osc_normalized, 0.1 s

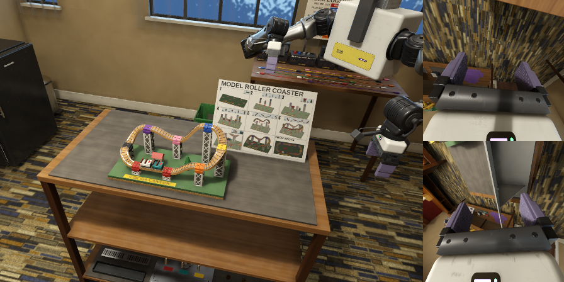R 497 -97 336, 34 35 -87, -60 -63 -49, 94. L 538 460 249, 0 0 -100, -69 -72 0, 94. Base. Camera 1357 733 782, -47 -66 -58, -84 54 6

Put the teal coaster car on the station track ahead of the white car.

done
